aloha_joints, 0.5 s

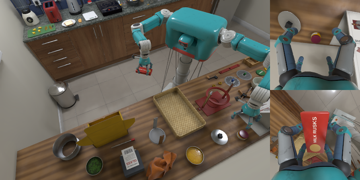R joints 87 30 -60 71 83 -97 -99, 550 -92 1066, 8 4 -100, -91 41 -6, 77, tips 0 -45 123, 45 0 123, 0 46 123, -43 0 123. L joints 59 90 -61 79 -91 82 -148, 453 617 1016, 7 16 -98, -88 -45 -13, 111, tips 0 62 123, 62 0 123, 0 -62 123, -62 0 123. Torso joints 483. Base. Camera 1156 421 1870, -42 -44 -80, -66 75 -6
[1.021, 1.566, -1.062, 1.383, -1.589, 1.430, -2.577, 0.88, 0.000, 0.062, 0.123, 0.062, 0.000, 0.123, 0.000, -0.062, 0.123, -0.062, 0.000, 0.123, 1.510, 0.526, -1.046, 1.244, 1.443, -1.697, -1.729, 0.61, 0.000, -0.045, 0.123, 0.045, 0.000, 0.123, 0.000, 0.046, 0.123, -0.043, 0.000, 0.123, 0.483, 0.000, 0.000, 0.000]

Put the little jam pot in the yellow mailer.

[0.972, 1.504, -1.082, 1.205, -1.616, 1.336, -2.831, 0.88, 0.000, 0.062, 0.123, 0.063, 0.000, 0.123, 0.000, -0.062, 0.123, -0.062, 0.000, 0.123, 1.510, 0.526, -1.046, 1.243, 1.443, -1.697, -1.729, 0.50, 0.000, -0.035, 0.122, 0.033, -0.003, 0.121, -0.001, 0.035, 0.122, -0.030, -0.004, 0.121, 0.483, 0.000, 0.000, 0.000]
